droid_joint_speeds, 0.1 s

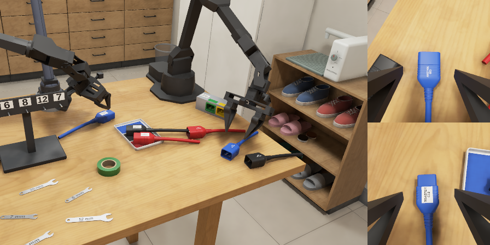R joints 73 35 74 26 47 131, 174 115 68, -18 50 -85, 95 31 -1, 60. L joints -6 16 105 36 55 85, 496 414 74, 20 -46 -86, -94 -35 -3, 60. Camera 1174 -227 619, -72 48 -50, 51 86 8

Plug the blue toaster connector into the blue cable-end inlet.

[0.00, 0.00, 0.00, 0.00, 0.00, 0.00, 0.09, 0.00, 0.01, 0.00, 0.01, -0.02, 0.01, 0.10]
